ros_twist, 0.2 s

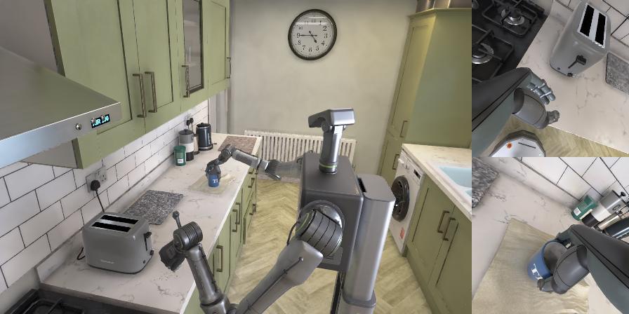R 701 -708 965, 0 0 -100, 91 -42 0, 69, tips 17 10 148, 25 98 149, 5 97 149, -15 91 144, -33 94 130. L 584 135 1056, 0 -79 -61, -74 -41 53, 25, tips 18 -35 148, 25 -77 149, 5 -77 149, -15 -77 144, -33 -80 130. Camera 172 999 1828, 20 -91 -37, -97 -22 2

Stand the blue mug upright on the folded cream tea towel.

right_twist: {linear: {x: 0.000, y: 0.000, z: -0.002}, angular: {x: 0.00, y: 0.00, z: 0.00}}
right_gripper: {position: 0.073}
right_thumb: {thumb_x: -0.007, thumb_y: -0.152, thumb_z: 0.018}
right_index: {index_x: 0.005, index_y: 0.096, index_z: 0.010}
right_middle: {middle_x: -0.001, middle_y: 0.059, middle_z: 0.009}
right_ring: {ring_x: 0.000, ring_y: 0.013, ring_z: 0.000}
right_little: {little_x: 0.000, little_y: 0.013, little_z: 0.000}
left_twist: {linear: {x: -0.002, y: 0.001, z: 0.001}, angular: {x: 0.00, y: 0.00, z: 0.00}}
left_gripper: {position: 0.025}
left_thumb: {thumb_x: 0.000, thumb_y: 0.000, thumb_z: 0.000}
left_index: {index_x: 0.000, index_y: 0.000, index_z: 0.000}
left_middle: {middle_x: 0.000, middle_y: 0.000, middle_z: 0.000}
left_ring: {ring_x: 0.000, ring_y: 0.000, ring_z: 0.000}
left_little: {little_x: 0.000, little_y: 0.000, little_z: 0.000}
